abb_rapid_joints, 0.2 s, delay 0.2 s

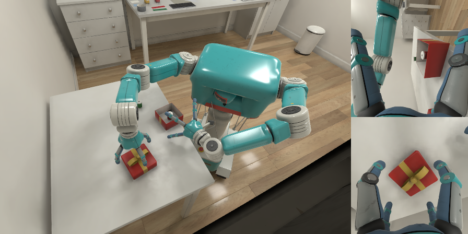R joints 108 51 -66 54 -87 107 145, 636 -288 830, -1 -1 -100, 46 89 -1, 124, tips 0 -68 123, 69 0 123, 0 69 123, -69 0 123. L joints 122 21 -109 69 -145 -62 -67, 421 -182 840, -56 -81 -14, -53 49 -70, 126, tips 0 100 105, 99 0 106, 0 -99 106, -99 0 106. Torso joints 158. Camera 903 -53 1432, -62 -19 -77, -35 94 5
T_ROB_R: MoveAbsJ [108.3,50.7,-66.2,53.6,-87.5,107.0,145.4], vmax, fine, tool0;
T_ROB_R: g_MoveTo 123.7;
T_ROB_R: Set_thumb [0.0,-68.4,123.0];
T_ROB_R: Set_index [68.7,0.0,123.0];
T_ROB_R: Set_middle [0.0,68.7,123.2];
T_ROB_R: Set_ring [-68.7,0.0,122.9];
T_ROB_L: MoveAbsJ [121.9,20.7,-108.8,68.8,-144.9,-61.6,-67.5], vmax, fine, tool0;
T_ROB_L: g_MoveTo 126.1;
T_ROB_L: Set_thumb [0.0,99.7,105.0];
T_ROB_L: Set_index [99.1,0.0,105.8];
T_ROB_L: Set_middle [0.0,-99.1,105.8];
T_ROB_L: Set_ring [-99.1,0.0,105.8];
Set_torso [158.2];

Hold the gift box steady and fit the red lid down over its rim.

T_ROB_R: MoveAbsJ [107.8,50.7,-66.2,54.3,-87.4,106.5,146.9], vmax, fine, tool0;
T_ROB_R: Set_thumb [0.0,-68.4,122.7];
T_ROB_R: Set_index [68.8,0.0,122.6];
T_ROB_R: Set_middle [0.0,69.7,123.2];
T_ROB_R: Set_ring [-68.5,0.0,122.7];
T_ROB_L: MoveAbsJ [121.7,20.1,-108.6,68.7,-144.8,-61.1,-67.7], vmax, fine, tool0;
T_ROB_L: Set_thumb [0.0,103.0,100.9];
T_ROB_L: Set_index [102.7,0.0,101.5];
T_ROB_L: Set_middle [0.0,-102.6,101.5];
T_ROB_L: Set_ring [-102.7,0.0,101.5];
